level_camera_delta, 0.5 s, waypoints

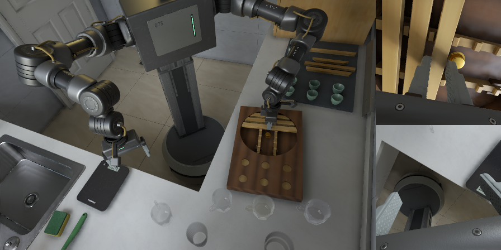R -313 713 435, 0 100 0, -94 0 -35, 110. L 230 953 705, 0 100 0, -25 0 -97, 22. Base. Camera 1010, -12 78 61, 99 16 0

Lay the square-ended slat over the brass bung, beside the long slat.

R500500500 L538453537500502500509 B500500500
